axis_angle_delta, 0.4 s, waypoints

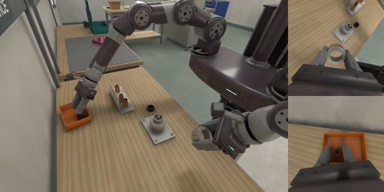R 678 -261 65, 61 23 -76, 35 -94 0, 39. L 333 145 177, 19 -57 -80, -81 -55 20, 54. Base. Camera 610 321 539, -34 -71 -61, -91 41 2

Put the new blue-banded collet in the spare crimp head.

right position: -3.2 -1.7 6.9; rotation: -0.03 0.05 -1.00 2.8; gripper: 4.0
left position: 0.0 0.0 0.0; rotation: -0.77 -0.61 0.19 0.1; gripper: 4.4
base: 0.0 0.0 0.0
